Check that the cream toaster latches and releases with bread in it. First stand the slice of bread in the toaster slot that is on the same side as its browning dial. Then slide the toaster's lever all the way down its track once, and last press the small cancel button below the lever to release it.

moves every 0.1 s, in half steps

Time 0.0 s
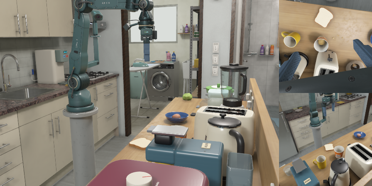C512 R508527545500600500500500600110

hold
R502506500500502500500
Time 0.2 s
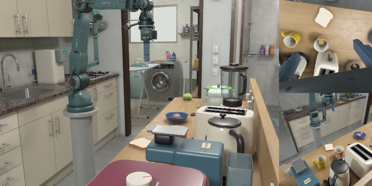C512 R508527545500600500500500600110

R504514498500504500500
R508532496500508500500
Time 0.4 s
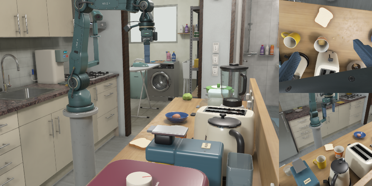C512 R509529544500600500502500600110

R510550494500512500500
R514572492500518500500
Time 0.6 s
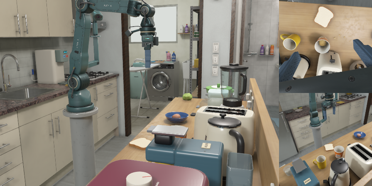C512 R510535544500600500507500600110

R516592493500522500500
R514604494500526500500
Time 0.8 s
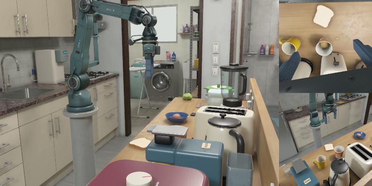C512 R512545543500600500516500599110

R508604496500526500500
R502602498500526500500
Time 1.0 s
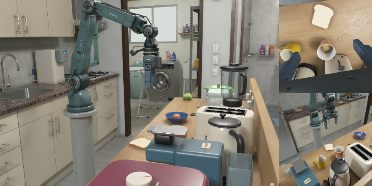C512 R512557543500600500525500597110

R496600500500526500500
R490598504500526500500
